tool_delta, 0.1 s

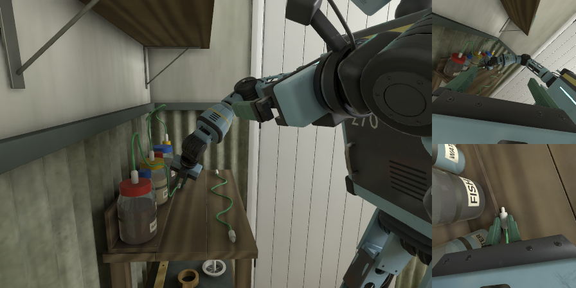R -147 374 967, -34 84 43, 91 41 -9, 15. L 84 2 374, -32 7 94, 84 -43 32, 110. Base. Camera 399, 0 21 98, 100 0 0

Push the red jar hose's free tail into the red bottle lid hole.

R502499496500500501485 B500500500
